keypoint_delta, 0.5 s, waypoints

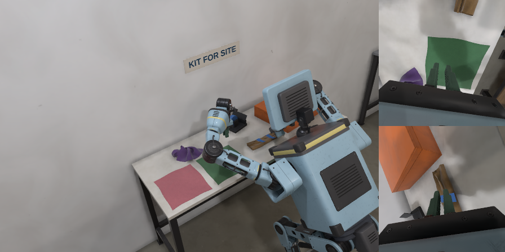R 395 1145 1501, 10 77 63, 28 59 -76, 9. L 79 1067 1425, -1 100 -1, 41 -1 -91, 16. Base. Camera 1213, -7 56 82, 99 13 0

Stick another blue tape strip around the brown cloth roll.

R496477535484546439486528441 L500500500 B500500500
